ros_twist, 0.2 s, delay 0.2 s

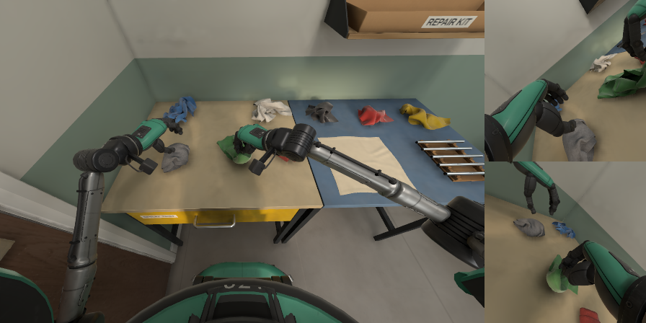R 475 3 901, 24 22 -95, 69 65 33, 0, tips 14 53 120, 22 55 126, 4 56 125, -13 49 122, -28 51 110. L 505 221 921, 47 -18 -86, -81 29 -51, 46, tips 15 -16 124, 21 -77 125, 4 -77 125, -13 -79 122, -28 -81 109. Base. Head 0 46. Camera 129 0 1299, 61 0 -79, 0 -100 0

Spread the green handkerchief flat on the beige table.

right_twist: {linear: {x: -0.116, y: -0.005, z: -0.081}, angular: {x: -0.20, y: 0.23, z: 0.00}}
right_gripper: {position: 0.000}
right_thumb: {thumb_x: 0.000, thumb_y: 0.000, thumb_z: 0.000}
right_index: {index_x: 0.000, index_y: 0.000, index_z: 0.000}
right_middle: {middle_x: 0.000, middle_y: 0.000, middle_z: 0.000}
right_ring: {ring_x: 0.000, ring_y: 0.000, ring_z: 0.000}
right_little: {little_x: 0.000, little_y: 0.000, little_z: 0.000}
left_twist: {linear: {x: 0.009, y: 0.002, z: -0.011}, angular: {x: 0.03, y: 0.10, z: 0.00}}
left_gripper: {position: 0.046}
left_thumb: {thumb_x: 0.000, thumb_y: 0.000, thumb_z: 0.000}
left_index: {index_x: 0.000, index_y: 0.000, index_z: 0.000}
left_middle: {middle_x: 0.000, middle_y: 0.000, middle_z: 0.000}
left_ring: {ring_x: 0.000, ring_y: 0.000, ring_z: 0.000}
left_little: {little_x: 0.000, little_y: 0.000, little_z: 0.000}
cmd_vel: {linear: {x: 0.000, y: 0.000}, angular: {z: 0.00}}
head: {pan: 0.00, tilt: 0.00}
